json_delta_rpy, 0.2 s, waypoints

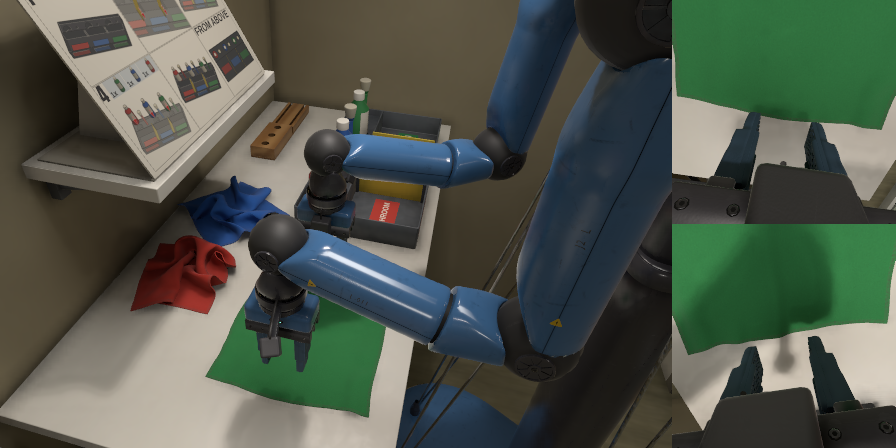R 383 -49 82, -1 0 -100, 100 -1 -1, 45. L 385 187 82, 0 0 -100, -100 1 0, 44. Base. Camera 213 625 704, 17 -77 -62, -97 -24 3

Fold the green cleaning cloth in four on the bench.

{"right": {"position": {"x": -3.3, "y": 3.8, "z": -24.3}, "rotation": {"roll": 0.0, "pitch": 0.0, "yaw": -0.5}}, "left": {"position": {"x": -1.1, "y": 3.4, "z": -24.3}, "rotation": {"roll": 0.0, "pitch": 0.0, "yaw": -0.5}}, "base": {"forward": 0.1, "left": 0.1, "turn_left": 0.0}}
